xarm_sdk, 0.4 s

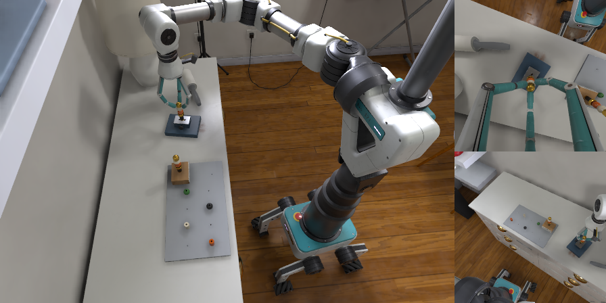R 523 -407 936, 0 0 -100, 36 93 0, 20, tips 0 -13 198, 17 8 200, -14 8 199. Camera 533 337 1689, -14 -54 -83, -96 26 -1
arm.set_servo_cartesian([522.8, -406.7, 936.3, 180.0, -0.3, 159.1])
arm.set_gripper_position(96)
arm.move_thumb(0.0, -13.5, 198.1)
arm.move_index(17.3, 7.8, 199.6)
arm.move_middle(-14.0, 8.2, 199.2)

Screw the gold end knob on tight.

arm.set_servo_cartesian([523.0, -405.8, 936.0, 179.8, 0.0, 216.7])
arm.set_gripper_position(107)
arm.move_thumb(0.0, -14.4, 197.4)
arm.move_index(18.6, 8.7, 199.6)
arm.move_middle(-13.3, 9.8, 198.4)
